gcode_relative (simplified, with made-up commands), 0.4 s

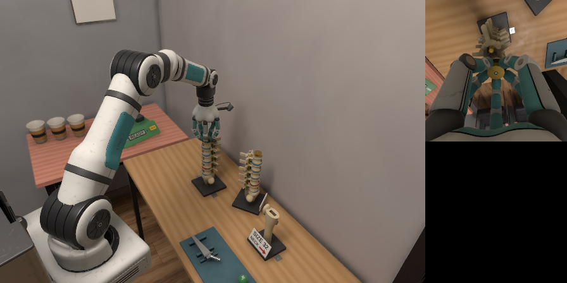R 668 208 273, 0 0 -100, -99 -10 0, 26, tips 0 -22 148, 20 -6 147, 12 17 147, -11 16 148, -20 -6 148. Base. Camera -75 -541 963, 60 57 -56, 70 -72 1

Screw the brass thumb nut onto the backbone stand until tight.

G91 G1 X0.0 Y0.0 Z0.0 A0.2 B0.1 C-4.0 S8.5
M100 (thumb) 0.0 11.4 -6.1
M100 (index) -12.3 4.0 -8.0
M100 (middle) -8.1 -10.1 -7.9
M100 (ring) 9.7 -13.3 -9.4
M100 (little) 15.2 4.7 -8.4
